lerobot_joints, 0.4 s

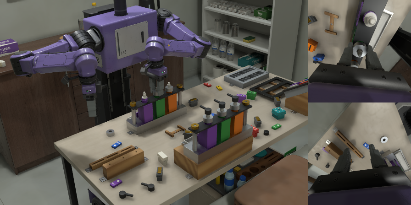R joints 147 93 44 117 -42 -126 13, 400 -420 201, 0 0 -100, -84 54 0, 50. L joints 72 4 108 98 -54 -139 -126, 390 -78 157, 0 0 -100, -100 -6 0, 35. Torso joints 736. Base. Camera 1576 -1066 926, -68 56 -47, 65 76 -5
{"right_j1.pos": 146.6, "right_j2.pos": 92.5, "right_j3.pos": 44.4, "right_j4.pos": 117.1, "right_j5.pos": -42.4, "right_j6.pos": -125.7, "right_j7.pos": 12.8, "right_grip.pos": 53, "left_j1.pos": 71.7, "left_j2.pos": 4.4, "left_j3.pos": 108.3, "left_j4.pos": 97.9, "left_j5.pos": -53.6, "left_j6.pos": -138.8, "left_j7.pos": -125.9, "left_grip.pos": 37, "t1.pos": 735.9, "forward.pos": 0.0, "left.pos": 0.0, "turn_left.pos": 0.0}

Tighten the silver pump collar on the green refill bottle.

{"right_j1.pos": 146.6, "right_j2.pos": 92.6, "right_j3.pos": 44.3, "right_j4.pos": 117.1, "right_j5.pos": -42.5, "right_j6.pos": -125.6, "right_j7.pos": 12.7, "right_grip.pos": 53, "left_j1.pos": 79.7, "left_j2.pos": 6.5, "left_j3.pos": 101.1, "left_j4.pos": 97.7, "left_j5.pos": -54.3, "left_j6.pos": -126.2, "left_j7.pos": -87.8, "left_grip.pos": 50, "t1.pos": 736.5, "forward.pos": 0.0, "left.pos": 0.0, "turn_left.pos": 0.0}
